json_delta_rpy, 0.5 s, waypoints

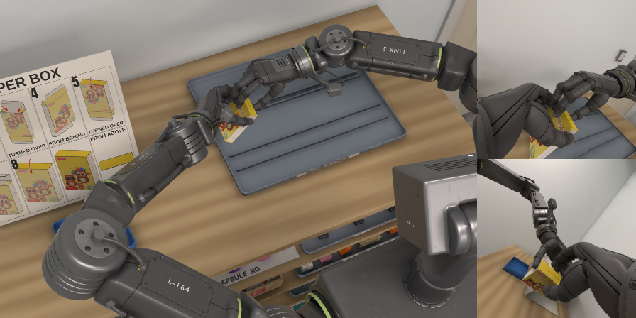R 533 54 222, -3 63 -78, 8 78 62, 34, tips 13 16 104, 20 62 105, 5 63 105, -8 34 56, -17 33 50. L 531 67 217, -2 -81 -58, -100 3 -1, 55, tips 14 -6 104, 18 -74 106, 3 -74 105, -10 -73 102, -23 -69 92. Base. Camera -112 394 1182, 47 -24 -85, -40 -91 3

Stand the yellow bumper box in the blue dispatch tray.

{"right": {"position": {"x": -0.7, "y": 6.0, "z": -7.5}, "rotation": {"roll": 1.2, "pitch": 0.4, "yaw": -0.1}, "grip": 0.32, "thumb": {"thumb_x": 0.0, "thumb_y": 5.0, "thumb_z": 0.0}, "index": {"index_x": 0.0, "index_y": -5.0, "index_z": 0.0}, "middle": {"middle_x": 0.0, "middle_y": -4.0, "middle_z": 0.0}, "ring": {"ring_x": -0.1, "ring_y": 0.0, "ring_z": 0.1}, "little": {"little_x": -0.7, "little_y": 0.0, "little_z": 0.1}}, "left": {"position": {"x": -0.2, "y": 0.0, "z": 0.1}, "grip": 0.50, "thumb": {"thumb_x": -0.2, "thumb_y": -23.0, "thumb_z": -3.0}, "index": {"index_x": -0.5, "index_y": 11.3, "index_z": -0.5}, "middle": {"middle_x": 0.8, "middle_y": 6.9, "middle_z": -1.0}, "ring": {"ring_x": 0.2, "ring_y": 3.5, "ring_z": -0.4}, "little": {"little_x": -0.3, "little_y": -0.3, "little_z": 0.0}}, "base": {"forward": 0.0, "left": -0.1, "turn_left": 0.0}}
